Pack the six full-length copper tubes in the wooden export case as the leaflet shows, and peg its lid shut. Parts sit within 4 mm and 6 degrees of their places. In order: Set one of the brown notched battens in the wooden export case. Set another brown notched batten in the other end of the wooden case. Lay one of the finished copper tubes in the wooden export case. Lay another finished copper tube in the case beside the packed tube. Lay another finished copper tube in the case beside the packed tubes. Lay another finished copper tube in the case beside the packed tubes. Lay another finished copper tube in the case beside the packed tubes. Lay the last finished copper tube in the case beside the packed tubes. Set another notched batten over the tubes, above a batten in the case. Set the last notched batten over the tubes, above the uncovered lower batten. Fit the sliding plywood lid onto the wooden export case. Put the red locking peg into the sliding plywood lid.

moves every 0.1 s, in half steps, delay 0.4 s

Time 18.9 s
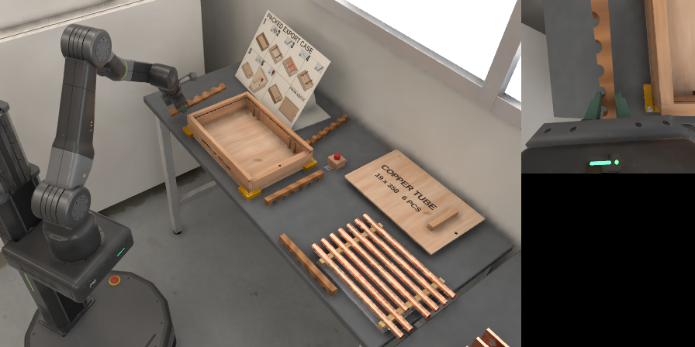C545 R434794629515588546554532422023e389679544

R476492500529502510500
R474492500529498516500
R472494500530498521500
R474492500530498521500
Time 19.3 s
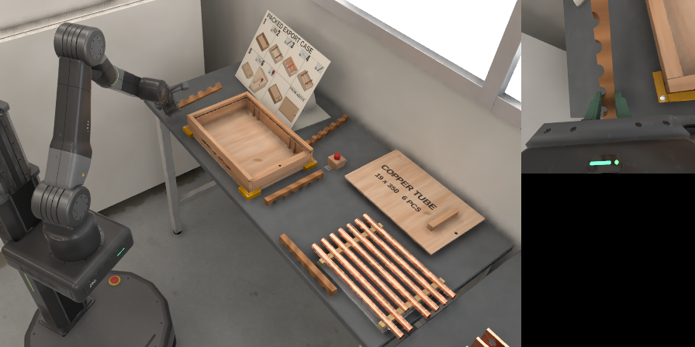C545 R429792630519574564545551427023e386677542

R476492498528498520500
R478490496528498520500
R478490496528498520500
R478490498528500520500
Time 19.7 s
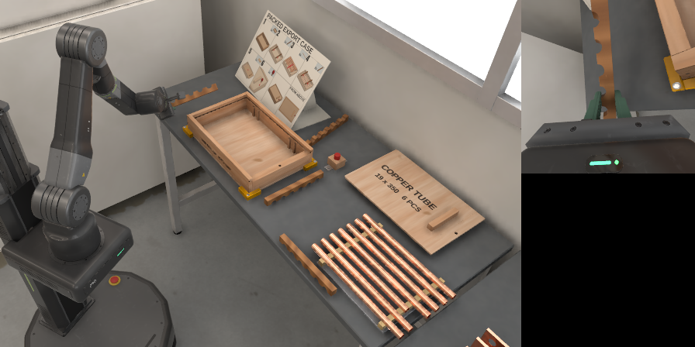C545 R424791630513560579538570440023e388678543

R478488498529502518500
R476490498531504519500
R476490500531506517500
R478496498531508515500
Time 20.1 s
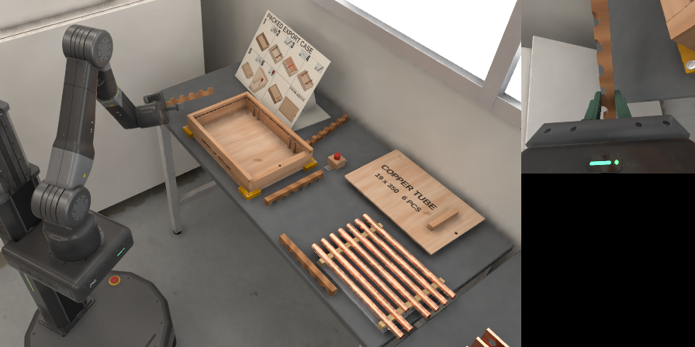C545 R418789630503541591524588459023e391682548

R476504496531508515500
R478522494529510512500
R481540492525510510500
R488544495517506507500
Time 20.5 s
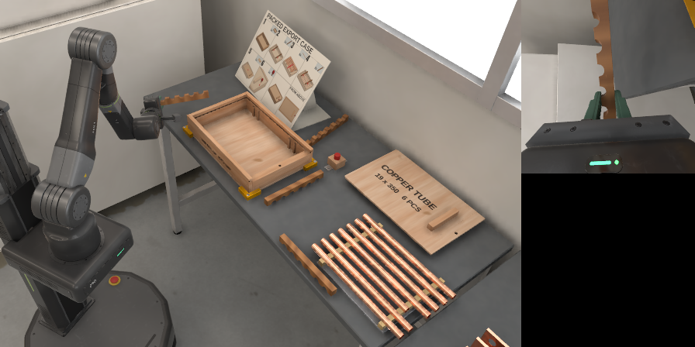C545 R414787630502523597512596477023e390686554

R496536498
R500520496
R500506496
hold
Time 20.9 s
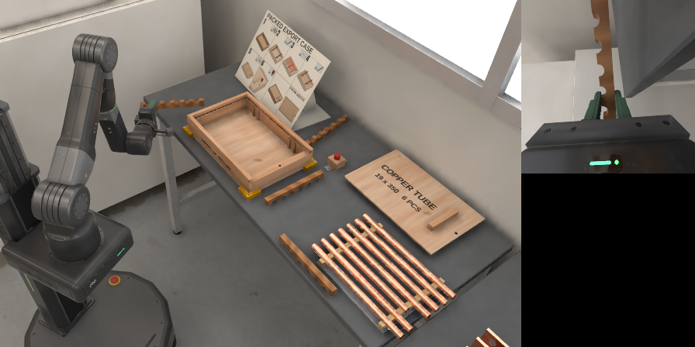C545 R409792629507503600502600497023e387699567

hold
R500506500
R500514502
R500518500
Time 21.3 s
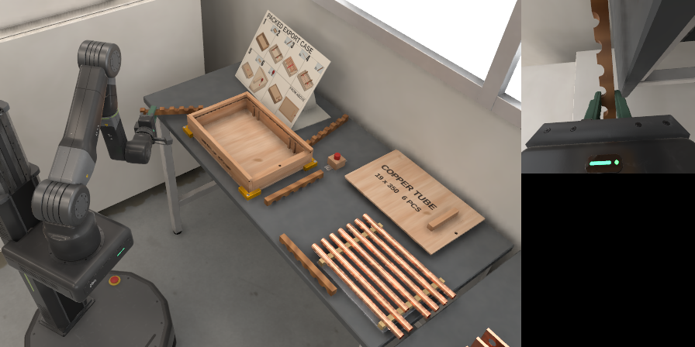C545 R408797629508500600500600500023e387706572

R500518498
R500514498
R500512498502500502515
hold
R500502498500500500500
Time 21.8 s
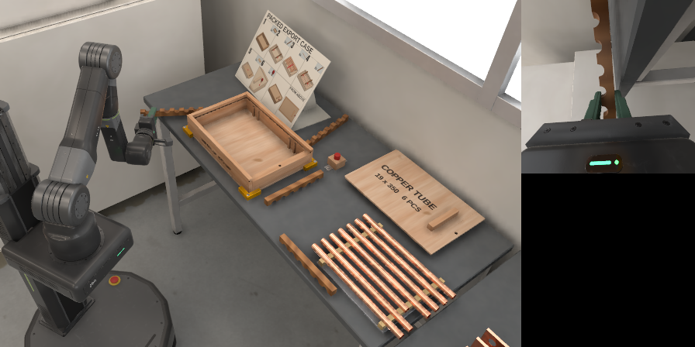C545 R408800630508500600500600500023e387709574

hold
hold
hold
R500498482
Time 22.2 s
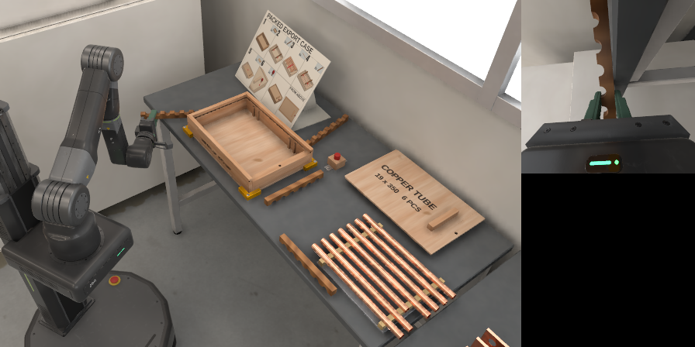C545 R408802630508499600500600501026e387712575

R499496466
R498488458
R499476460498502500496
R504454478491504493500
R510442499481508488500
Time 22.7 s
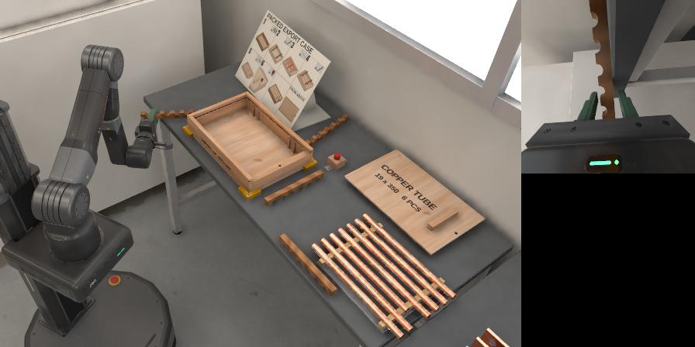C545 R408803628508500600500600500038e388712575

R513454507475510486500
R517476507469510483500
R519490508467508485500
R519496508465504489500
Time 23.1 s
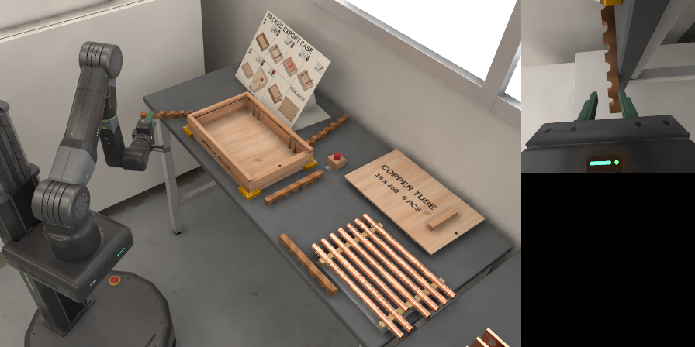C545 R408797621510503599502600497038e387705571

R519502508462498495500
R517502509462494499500
R513502507464492503500
R509500507463492505500
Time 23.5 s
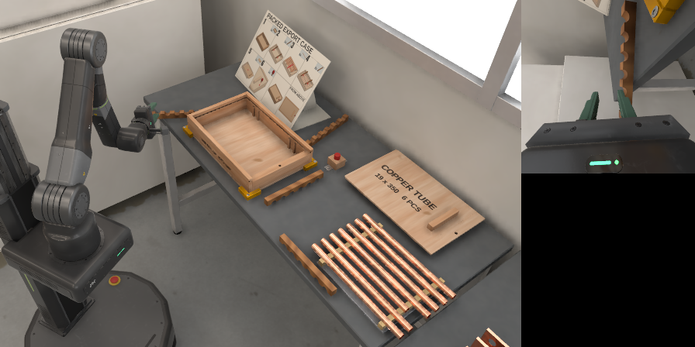C545 R411791624518522596512596475034e382688557

R509500507464492503500
R507500507464494501500
R508502505462498497500
R508500501464502493500
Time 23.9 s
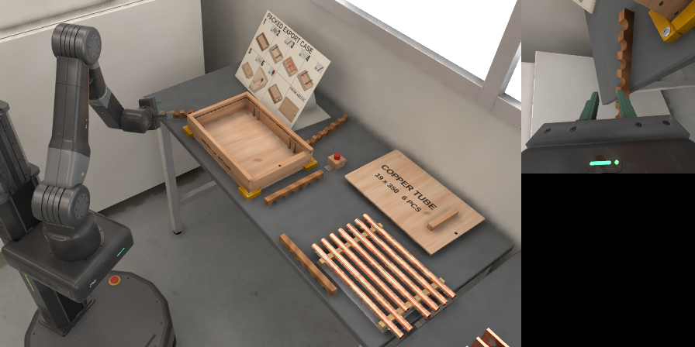C545 R414792626515547587516586451034e383679546

R508500499469504491500
R506498499475506490500
R506498501479508486500
R510498501479512482500
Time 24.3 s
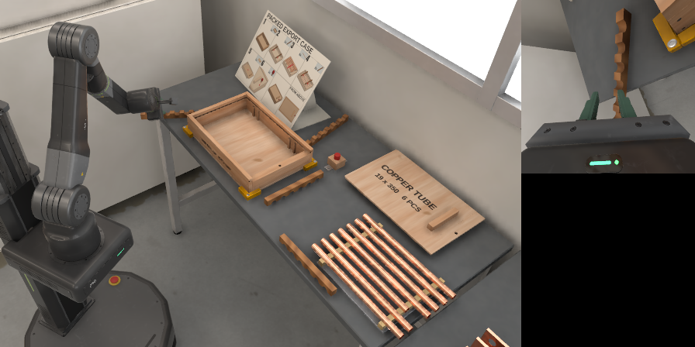C545 R416792628511569571518569430034e383675541

R510498499478514476500
R510496501480514472500
R510496501482514470500
R510496501487514469500
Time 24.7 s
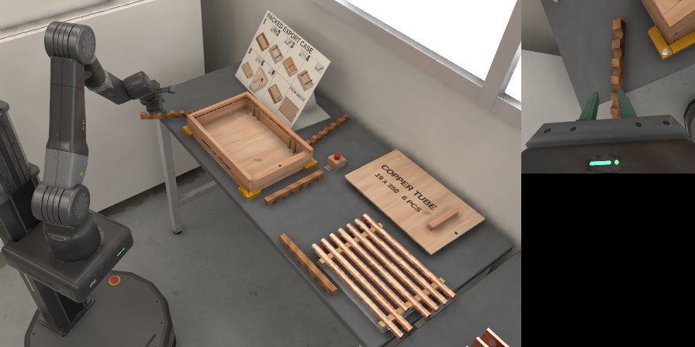C545 R418792628520581555519552417034e381675541

R510496501489514467500
R510494501491514467500
R510494501489512467500
R514494501487510467500
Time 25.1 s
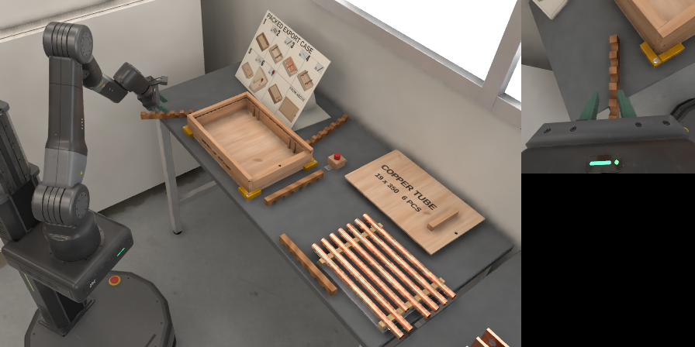C545 R420791629542582539518534408034e378678545

R516494501483510468500
R516494501480510474500
R514494501480508478500
R508496499485506485500
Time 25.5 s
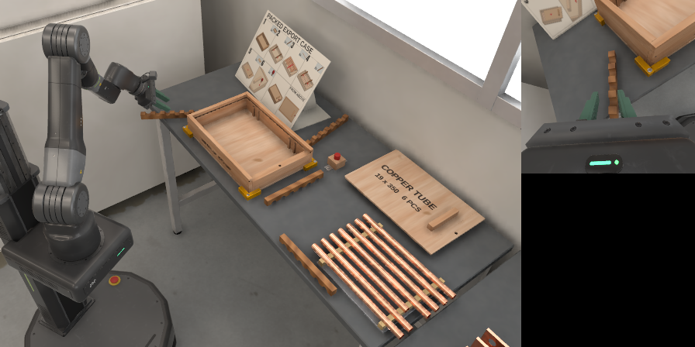C545 R422791629564572527516522404034e374682552

R504498496491504491500
hold
R502498498498502500500
hold
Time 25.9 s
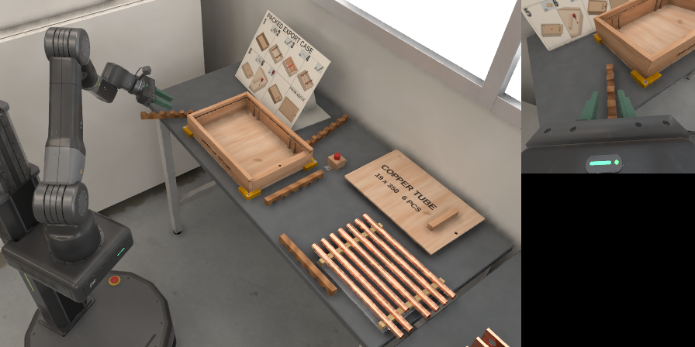C545 R425789630579560513512505401034e371689560

hold
R510512497
R520524496
R524532498
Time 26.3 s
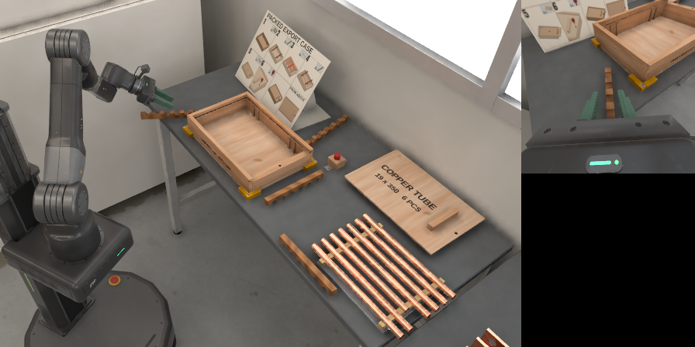C545 R426789630581557508510500400034e371691562

R524530500
R522532500
R522530498
R520526500
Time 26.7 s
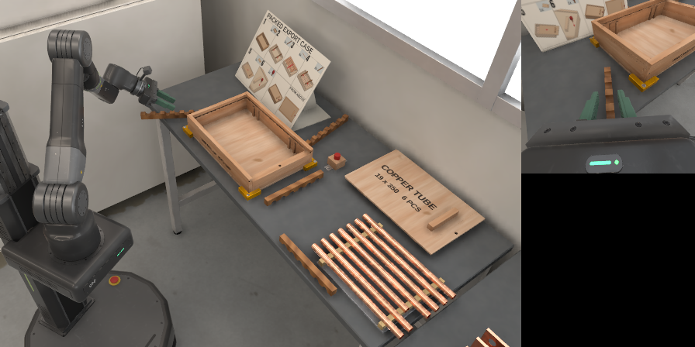C545 R428792630581558507509500400034e372693563

R516520499
R508510499
hold
hold
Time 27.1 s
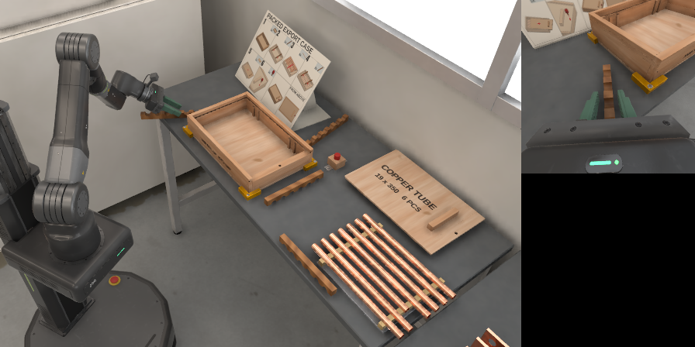C545 R433799631581558507509500400034e375697567

R502498496500500500466
hold
hold
hold
hold
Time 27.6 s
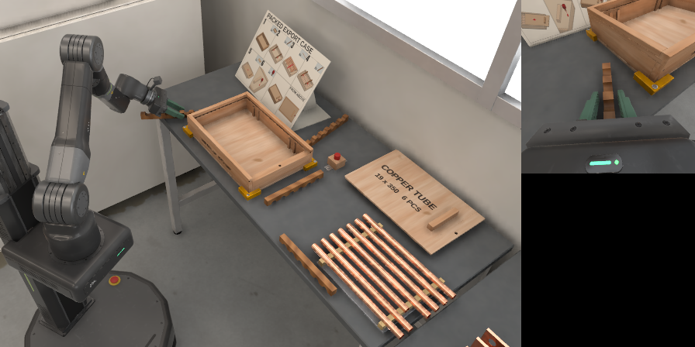C545 R435802631581558508509500400034e377699568

hold
hold
hold
R500482498
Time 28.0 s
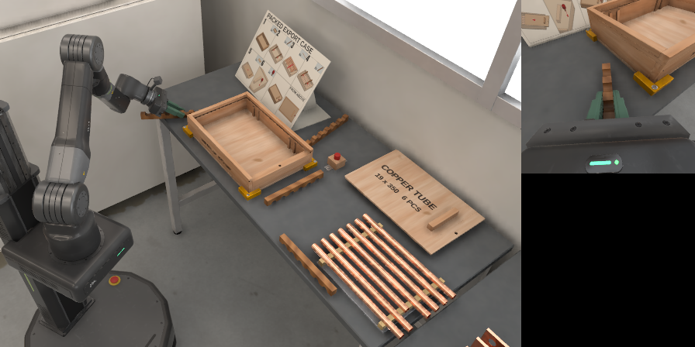C545 R435802631581558508509500400018e377699568

R502462498
R508436495502498500500
R521416492502494500500
R543416486500488500500
R566430483500482502500
R582452479500478502500
R590470476500474502500
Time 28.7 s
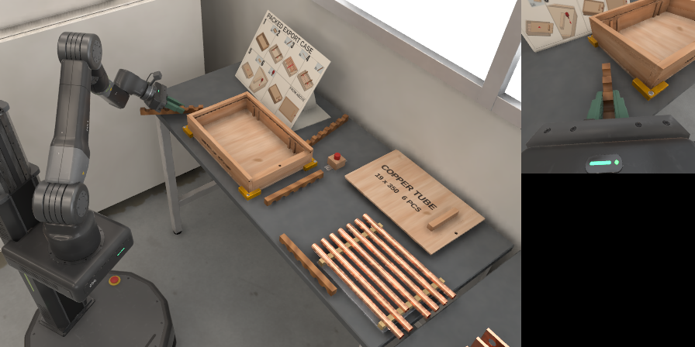C545 R436794631581557508510500401018e377694564

R595488474500472502500
R597496472500472502500
R597502472500472502500
R595500474500472504500
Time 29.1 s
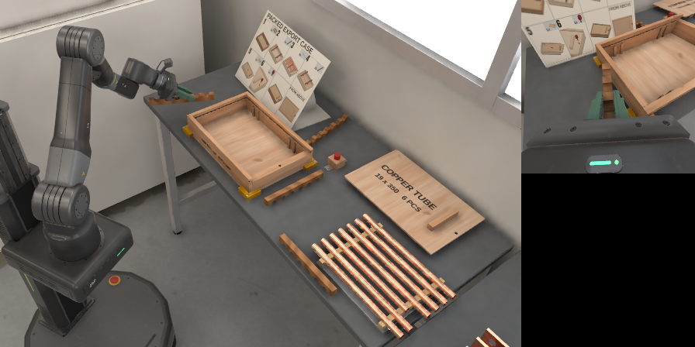C545 R449780627579558518522500402018e384684552

R588500475500474504500
R578500477500478502500
R558502483500484502500
R535500489500490502500
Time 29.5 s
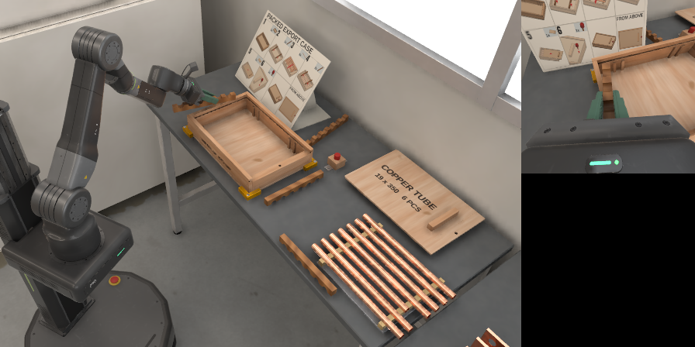C545 R469779622573560533542500409018e399681543

R515498493502494500500
hold
R498498498500500500500
hold
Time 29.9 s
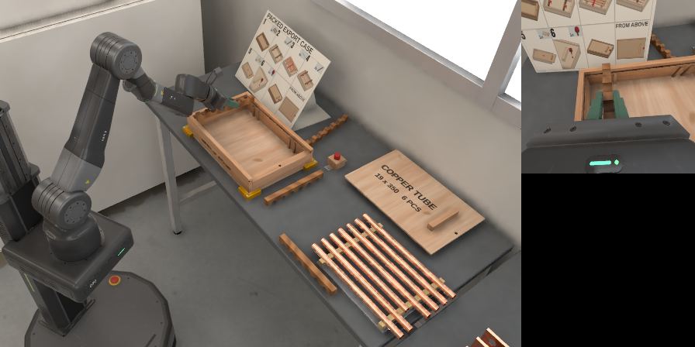C545 R486779618565562544556500417018e411681536

hold
R500506498
R500514500
R500516500498500498500
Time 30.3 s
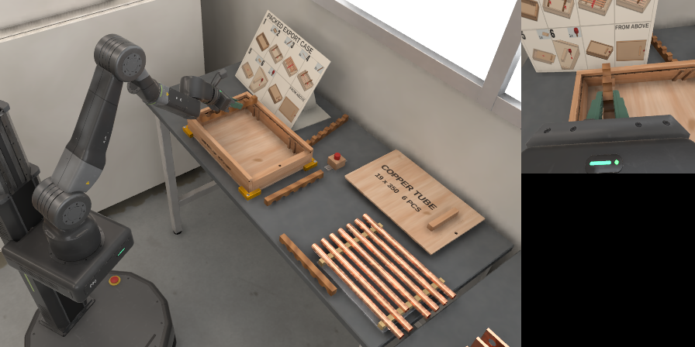C545 R488779617564562546558501419018e413681534

R500514498
R502510500500500500500
R504506502
R504506500502500496500
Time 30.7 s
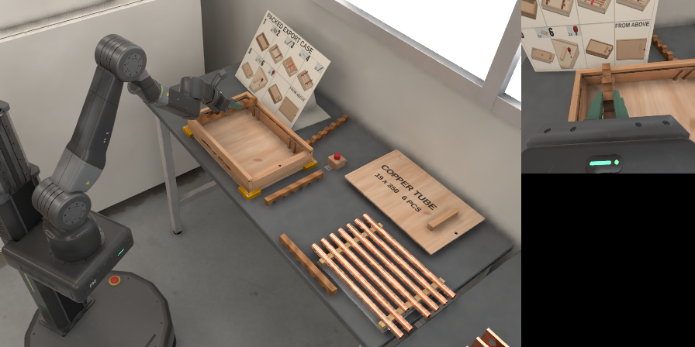C545 R488781617564562546558500419018e414682536

R500506498505500492500
R498506498504500494500
R498508498504500498500
R498518496
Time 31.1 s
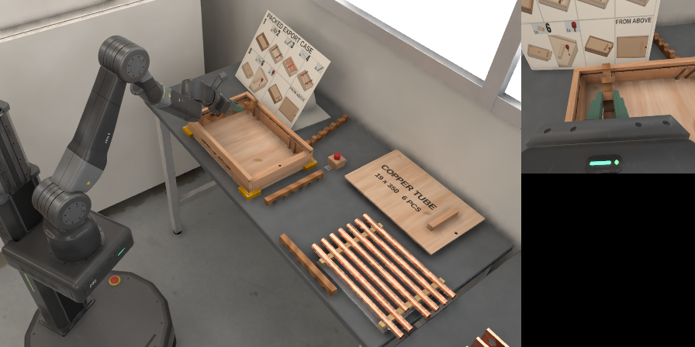C545 R489783618564562546558500419018e415683537

R498526496
R498534498
R500538498
R500538498
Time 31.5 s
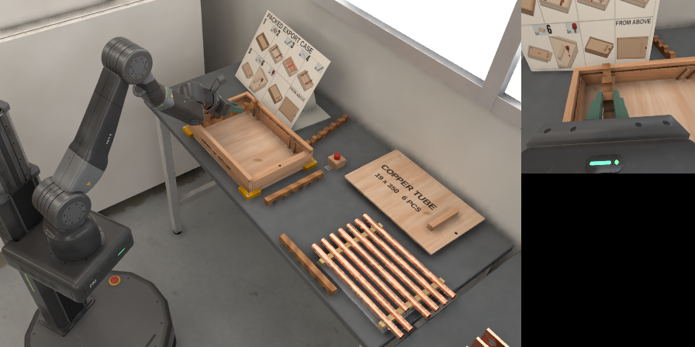C545 R489785618567558547558500418018e417685537

R498534498
R498528498
R500520498500500498513
R500510498
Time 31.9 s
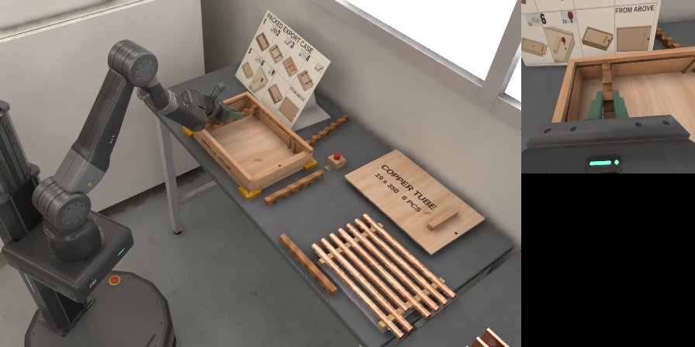C545 R489792618567558547558500418018e420688539

hold
hold
hold
hold
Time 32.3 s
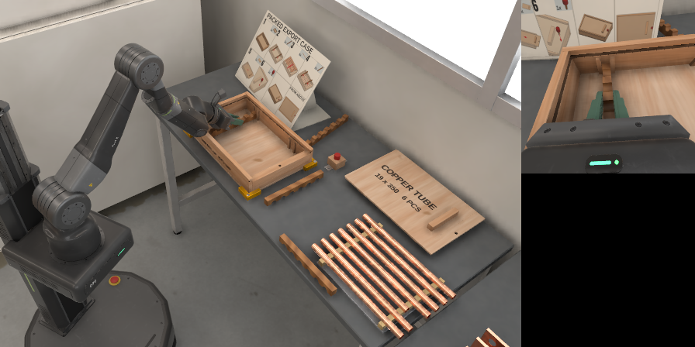C545 R489799618567557547558500418018e423692541

hold
hold
R498484498
R500468496
